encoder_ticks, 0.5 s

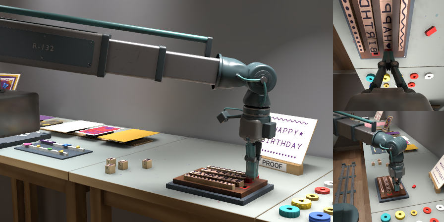R joints 48 81 107 107 2 -84 -138, 498 -481 55, 0 5 -100, 100 1 0, 0. Torso joints 695. Base. Camera -537 -1039 381, 77 61 -15, 62 -78 0
2591,2972,107,107,2071,1097,475,0,695,0,0,2048

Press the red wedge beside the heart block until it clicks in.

2583,2958,105,105,2050,1137,484,0,695,0,0,2048
